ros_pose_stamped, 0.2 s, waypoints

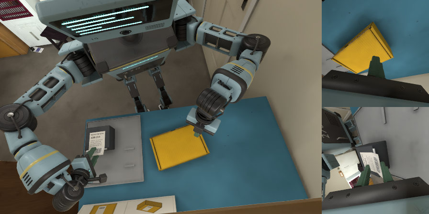R 450 -340 106, -67 20 -71, 69 -19 -70, 30. L 548 109 145, 20 -19 -96, 78 62 4, 0. Base. Camera 647 -31 798, -38 6 -92, 36 93 -9
right_pose: {position: {x: 0.4502, y: -0.3399, z: 0.1057}, orientation: {x: -0.736, y: -0.561, z: 0.225, w: 0.305}}
right_gripper: {position: 0.0300}
left_pose: {position: {x: 0.5476, y: 0.1094, z: 0.1446}, orientation: {x: 0.435, y: 0.889, z: -0.042, w: 0.136}}
left_gripper: {position: 0.0000}
base: {forward: 0.0000, left: 0.0000, turn_left: 0.000}

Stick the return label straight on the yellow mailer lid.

right_pose: {position: {x: 0.4490, y: -0.3396, z: 0.1057}, orientation: {x: -0.736, y: -0.560, z: 0.226, w: 0.307}}
right_gripper: {position: 0.0229}
left_pose: {position: {x: 0.5469, y: 0.1091, z: 0.1450}, orientation: {x: 0.435, y: 0.889, z: -0.042, w: 0.136}}
left_gripper: {position: 0.0004}
base: {forward: -0.0002, left: 0.0000, turn_left: 0.000}
